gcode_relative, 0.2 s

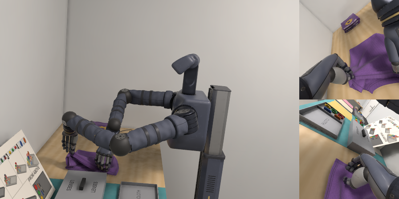R 425 131 820, 0 0 -100, 22 98 0, 23, tips 15 26 125, 21 63 126, 4 64 126, -13 65 122, -28 67 110. L 604 119 887, 0 0 -100, -18 98 0, 0, tips 14 -38 125, 17 -51 126, 3 -48 126, -13 -47 122, -28 -49 109. Base. Camera 228 1734 1536, 1 -98 -21, -100 -3 9

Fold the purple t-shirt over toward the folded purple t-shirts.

T1 G91 G1 X0.0 Y0.0 Z0.0 A0.0 B0.0 C0.0 S12.2
T1 M100 (thumb) 0.0 1.3 0.1
T1 M100 (index) 0.0 -3.5 -0.1
T1 M100 (middle) 0.0 -3.3 0.1
T1 M100 (ring) 0.0 -3.2 0.0
T1 M100 (little) 0.1 -3.6 0.0
